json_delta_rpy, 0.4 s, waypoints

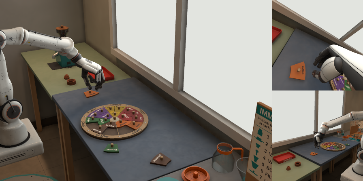R 556 83 859, 0 0 -100, 91 -42 0, 18, tips 21 47 176, 34 86 178, 9 86 178, -14 57 94, -30 55 84. Base. Camera -122 -1614 1696, 44 78 -43, 87 -50 -1

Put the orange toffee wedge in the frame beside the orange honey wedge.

{"arm": {"position": {"x": -0.1, "y": 64.1, "z": -18.0}, "rotation": {"roll": 0.5, "pitch": -0.1, "yaw": -5.1}, "thumb": {"thumb_x": 0.5, "thumb_y": 0.4, "thumb_z": 0.0}, "middle": {"middle_x": 0.0, "middle_y": -0.2, "middle_z": -0.1}, "ring": {"ring_x": 0.1, "ring_y": 0.1, "ring_z": -0.5}, "little": {"little_x": 0.4, "little_y": -0.1, "little_z": 0.0}}, "base": {"forward": 0.0, "left": -0.1, "turn_left": 0.0}}
